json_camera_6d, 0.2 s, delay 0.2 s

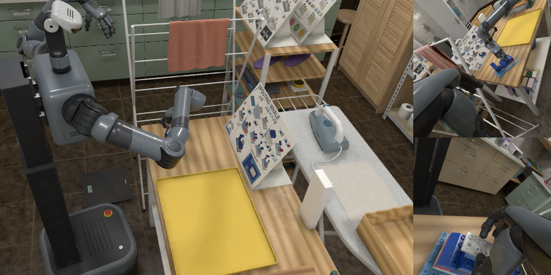R -156 -38 1824, -5 74 67, -89 -33 30, 15, tips 17 25 108, 26 66 109, 6 45 64, -14 42 56. L -498 -487 1831, -7 73 68, -92 -30 24, 96, tips 17 13 122, 29 -106 123, 6 -107 125, -18 -107 121. Base. Camera 2129, 7 -73 -68
{"right": {"position": [-0.156, -0.038, 1.824], "rotation": [-0.444, 0.582, -0.681, -0.895, -0.330, 0.301], "gripper": 0.015, "thumb": [0.017, 0.025, 0.108], "index": [0.026, 0.066, 0.109], "middle": [0.006, 0.045, 0.064], "ring": [-0.014, 0.042, 0.056]}, "left": {"position": [-0.498, -0.487, 1.831], "rotation": [-0.378, 0.614, -0.693, -0.923, -0.303, 0.235], "gripper": 0.096, "thumb": [0.017, 0.013, 0.122], "index": [0.029, -0.106, 0.123], "middle": [0.006, -0.107, 0.125], "ring": [-0.018, -0.107, 0.121]}, "base": [0.000, 0.000, 0.000]}

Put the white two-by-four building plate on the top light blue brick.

{"right": {"position": [-0.152, -0.057, 1.800], "rotation": [-0.472, 0.571, -0.672, -0.880, -0.349, 0.322], "gripper": 0.020, "thumb": [0.017, 0.019, 0.108], "index": [0.026, 0.072, 0.109], "middle": [0.006, 0.045, 0.066], "ring": [-0.014, 0.042, 0.059]}, "left": {"position": [-0.498, -0.487, 1.831], "rotation": [-0.378, 0.614, -0.693, -0.923, -0.303, 0.236], "gripper": 0.096, "thumb": [0.017, 0.013, 0.122], "index": [0.029, -0.106, 0.123], "middle": [0.006, -0.107, 0.125], "ring": [-0.018, -0.107, 0.121]}, "base": [0.000, 0.000, 0.000]}
